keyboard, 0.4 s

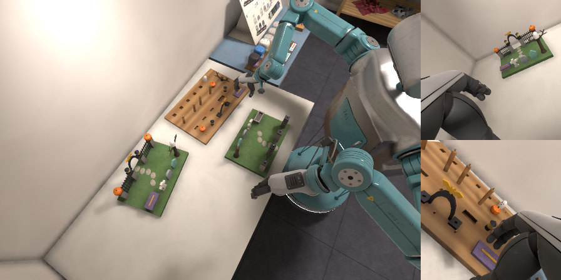R 146 870 707, 0 100 0, -83 0 56, 60, tips 15 9 125, 21 84 126, 4 84 126. L 168 618 151, 0 100 0, 100 0 9, 96, tips 15 12 123, 21 -106 124, 4 -106 125. Base. Camera 941, -2 89 45, 100 2 0

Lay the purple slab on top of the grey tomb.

R> a16 f13 w31 e1
